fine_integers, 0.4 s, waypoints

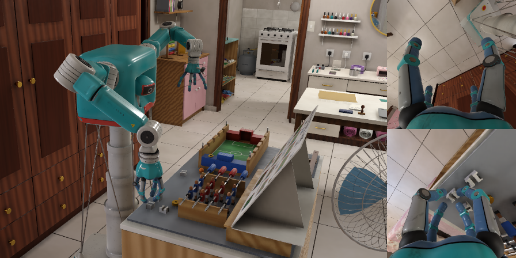R 322 -596 46, -1 0 -100, 98 -20 -1, 29, tips 0 -22 123, 22 0 123, 0 21 123, -22 0 123. L 271 361 186, -1 0 -100, 0 -100 0, 126, tips 0 73 123, 73 0 123, 0 -73 123, -73 0 123. Base. Camera 649 -1681 675, -16 93 -33, 98 19 4
32169,-59646,4649,-24283,-19850,213,2946,0,-2151,12295,2169,0,12323,0,2135,12325,-2168,0,12336,27076,36086,18627,-31403,-34,151,12610,0,7272,12312,7278,0,12309,0,-7278,12309,-7280,0,12308,0,0,0

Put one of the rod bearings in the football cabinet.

33063,-60180,2508,-24326,-19899,179,2988,0,-2173,12303,2159,0,12327,0,2167,12336,-2178,0,12366,27082,36087,18617,-31404,-34,157,12610,0,7273,12312,7278,0,12309,0,-7277,12309,-7280,0,12308,1,0,-1
